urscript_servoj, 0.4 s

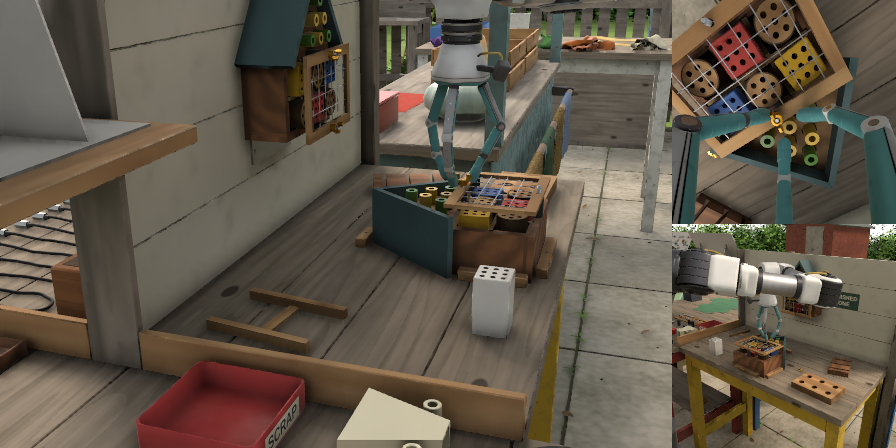R joints 68 68 -68 109 -98 94 -141, 442 -301 979, 0 0 -100, 100 0 0, 32, tips 0 -22 199, 19 11 199, -19 11 200. Torso joints 421. Base. Camera 738 821 1310, -9 -94 -34, -99 10 -2
servoj([1.1838, 1.1808, -1.1829, 1.9025, -1.7103, 1.6398, -2.4538])
rq_move(209)
set_thumb([0.000, -0.022, 0.199])
set_index([0.019, 0.011, 0.199])
set_middle([-0.019, 0.011, 0.200])
set_torso([0.421])
set_base([0.000, 0.000, 0.0000])

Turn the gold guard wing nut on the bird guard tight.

servoj([1.1508, 1.1956, -1.1464, 1.8942, -1.7095, 1.6418, -1.3558])
set_index([0.020, 0.011, 0.199])
set_base([0.000, 0.000, -0.0003])
